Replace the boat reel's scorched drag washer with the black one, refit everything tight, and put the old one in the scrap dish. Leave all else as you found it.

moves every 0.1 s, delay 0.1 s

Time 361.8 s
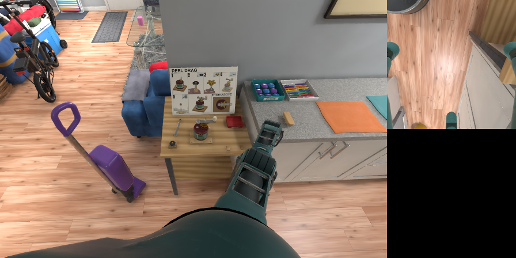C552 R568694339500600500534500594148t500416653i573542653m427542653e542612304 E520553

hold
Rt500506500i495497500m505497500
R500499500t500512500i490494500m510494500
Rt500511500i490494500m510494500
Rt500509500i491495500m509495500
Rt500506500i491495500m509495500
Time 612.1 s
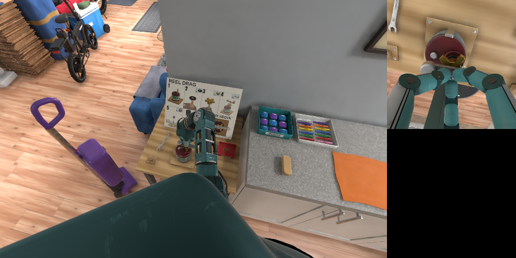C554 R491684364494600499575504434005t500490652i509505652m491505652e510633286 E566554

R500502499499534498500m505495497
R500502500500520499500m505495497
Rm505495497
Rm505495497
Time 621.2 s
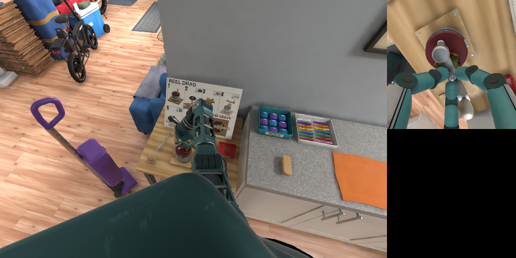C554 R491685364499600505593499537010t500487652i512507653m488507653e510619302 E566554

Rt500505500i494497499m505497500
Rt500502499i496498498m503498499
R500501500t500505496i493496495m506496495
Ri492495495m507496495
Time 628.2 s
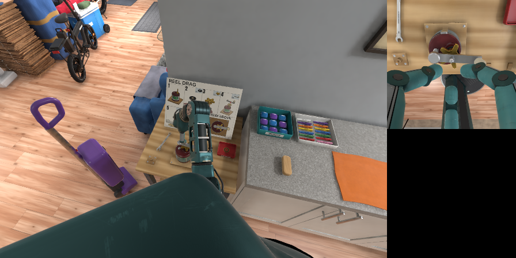C554 R491670364500600500572500431030t500477652i520512652m480512652e508631289 E566554

done
